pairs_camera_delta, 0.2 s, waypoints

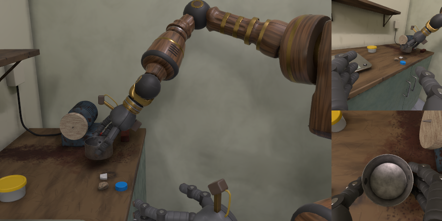R -200 106 1021, -63 76 15, -12 -28 95, 78, tips 0 -46 145, 23 46 146, 0 49 146, -23 45 147. L -1 172 624, -74 -22 64, 67 -21 71, 108, tips 0 64 145, 23 -62 146, 0 -62 146, -23 -62 146. Camera 1228, -1 -96 -28

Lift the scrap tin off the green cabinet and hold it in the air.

R: position x=+42 y=-20 z=-36 rotation rx=+0.0 ry=-9.5 rz=-2.8 grip=-15 thumb thumb_x=+0 thumb_y=+16 thumb_z=-1 index index_x=+0 index_y=-6 index_z=+0 middle middle_x=+0 middle_y=-9 middle_z=+0 ring ring_x=+0 ring_y=-6 ring_z=+0 | L: position x=+0 y=+0 z=+0 rotation rx=+0.0 ry=+0.0 rz=+0.0 grip=-1 thumb thumb_x=+0 thumb_y=+0 thumb_z=-1 index index_x=+0 index_y=+0 index_z=+0 middle middle_x=+0 middle_y=+0 middle_z=+0 ring ring_x=+0 ring_y=+0 ring_z=+0
